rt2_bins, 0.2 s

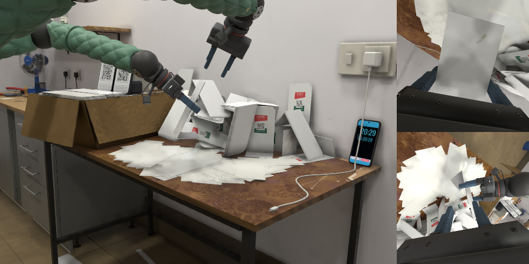R 837 -465 330, 9 59 -80, -61 67 43, 44. L 864 -341 201, 63 -42 -65, 56 83 0, 102. Camera 64 -1225 359, 67 72 -20, 73 -68 2

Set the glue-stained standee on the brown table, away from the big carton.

0 137 141 120 132 126 132 153 123 111 126 129 129 106 26
